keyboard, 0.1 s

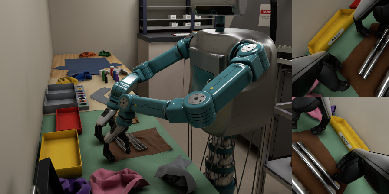R -175 573 1176, 10 99 6, -82 12 -55, 16, tips 15 32 124, 21 63 125, 4 63 125. L -104 565 1017, 29 95 7, 93 -30 19, 46, tips 15 -17 124, 21 -77 125, 4 -77 125. Base. Camera 589, 0 31 95, 100 0 0

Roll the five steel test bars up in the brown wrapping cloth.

R> d1 w1 z13 thumb 0 -2 0 index 0 2 0 middle 0 2 0 L> z3
